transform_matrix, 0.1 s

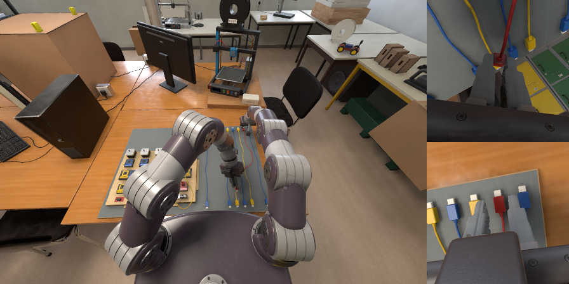R 697 -231 61, 45 0 -89, 0 -100 0, 27. L 294 -121 79, -46 -25 -85, -42 -79 46, 14. Base. Camera 19 -4 763, 62 -2 -79, -3 -100 0
right matrix: 0.893 -0.001 0.450 0.697 -0.001 -1.000 0.000 -0.231 0.450 -0.001 -0.893 0.061; gripper: 0.027
left matrix: 0.783 -0.418 -0.461 0.294 -0.566 -0.785 -0.249 -0.121 -0.258 0.456 -0.852 0.079; gripper: 0.014
base: 0.000 0.000 0.000

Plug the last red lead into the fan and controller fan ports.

right matrix: 0.886 -0.001 0.464 0.697 -0.001 -1.000 0.000 -0.231 0.464 -0.001 -0.886 0.060
left gripper: 0.000
